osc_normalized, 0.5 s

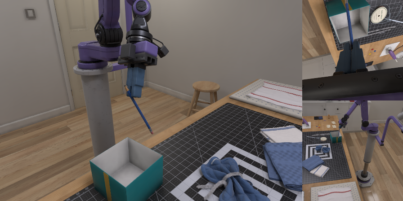R 414 -100 245, 27 -39 -88, 96 17 22, 5. Camera 789 -384 434, -67 61 -41, 68 73 -1

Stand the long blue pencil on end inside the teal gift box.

[0.003, -0.531, 0.074, -0.420, 0.031, 0.194, 1.00]
